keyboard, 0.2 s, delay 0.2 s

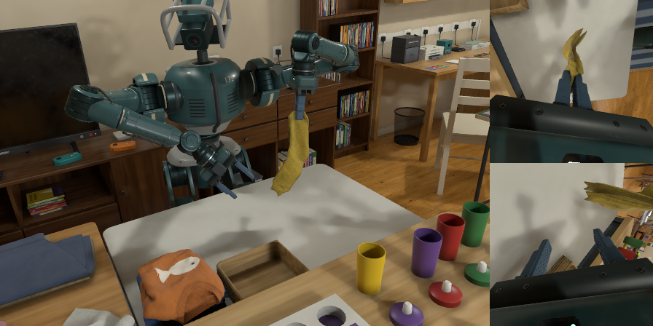R -43 589 1099, 70 71 -3, 70 -68 23, 70. L 138 394 1155, -10 99 -6, -12 5 99, 6. Base. Camera 1496, -2 42 91, 100 6 0

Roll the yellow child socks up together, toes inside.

R> d4 r1 w4 k5 q5 l1 L> a1 r1 w2 q3
